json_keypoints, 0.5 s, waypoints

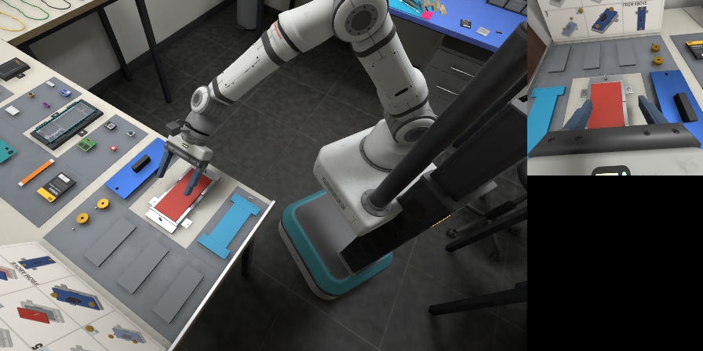R 194 653 58, -37 65 -67, 87 50 1, 83. Base. Camera -217 654 700, 44 -30 -85, -46 -88 7
{"arm": {"points": [238.3, 575.1, 138.4, 149.3, 626.9, 58.1, 238.7, 678.5, 58.6]}, "base": [0.0, 0.0, 0.000]}

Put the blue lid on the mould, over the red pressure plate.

{"arm": {"points": [357.0, 646.0, 138.0, 267.5, 696.8, 57.7, 355.9, 748.9, 57.7]}}
